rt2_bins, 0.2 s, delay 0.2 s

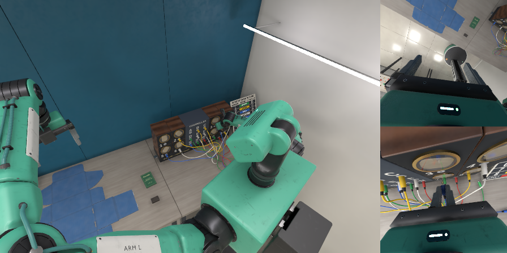R 580 -523 195, 45 -14 -88, -30 -95 0, 11. L 528 397 780, 0 0 -100, 0 -100 0, 110. Base. Camera -34 391 1283, 50 -50 -70, -70 -71 1

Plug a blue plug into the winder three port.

0 135 126 128 128 128 128 255 128 128 128 128 128 128 0 128 128 128
